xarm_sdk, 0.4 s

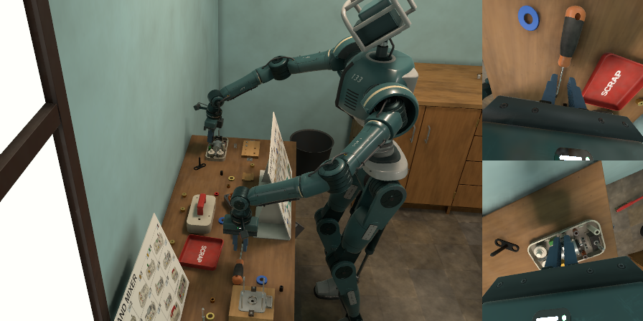R 616 -331 57, 13 -6 -99, -32 -95 1, 7. L 536 370 64, 0 -1 -100, 98 -19 0, 21. Base. Camera 654 1619 1275, -8 -82 -56, -100 8 2
right.set_servo_cartesian([615.9, -331.0, 57.1, 179.3, -8.1, -18.4])
right.set_gripper_position(57)
left.set_servo_cartesian([535.8, 370.4, 64.1, 180.0, 0.4, 78.8])
left.set_gripper_position(161)
base.move(0.0, 0.0, 0.0)

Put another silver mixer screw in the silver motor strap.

right.set_servo_cartesian([615.7, -331.3, 49.1, 179.2, -8.1, -18.3])
right.set_gripper_position(0)
left.set_servo_cartesian([535.9, 370.3, 64.4, 180.0, 0.4, 78.8])
